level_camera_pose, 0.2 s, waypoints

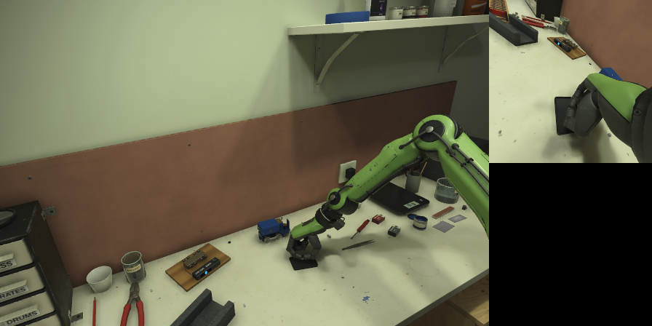R 138 641 704, -5 98 -19, -94 2 34, 0, tips 18 36 106, 19 54 108, 6 44 65, -10 42 58. Camera 652, -2 40 92, 100 6 0
R535660426495598481406502534000t500500500i500500500m500500500r500500500

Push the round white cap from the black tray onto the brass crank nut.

R535659426494598480406501534000t500502499i500498498m500500502r500499501
